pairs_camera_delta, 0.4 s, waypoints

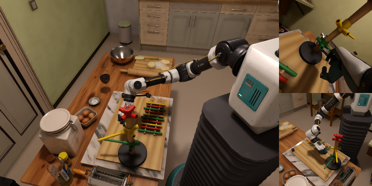R -68 183 1020, -14 85 51, -12 50 -86, 11, tips 18 29 106, 18 65 107, 7 43 74, -10 41 64, -21 39 59. Base. Camera 1712, -3 -73 -69

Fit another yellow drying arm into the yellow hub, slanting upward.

position x=+97 y=-65 z=+121 rotation rx=-4.4 ry=+3.7 rz=-0.9 grip=+1 thumb thumb_x=+0 thumb_y=+0 thumb_z=+0 index index_x=+0 index_y=+0 index_z=+0 middle middle_x=-1 middle_y=+0 middle_z=+1 ring ring_x=+0 ring_y=-1 ring_z=+2 little little_x=+0 little_y=+0 little_z=+0 | base forward=+0 left=+0 turn_left=+0.0
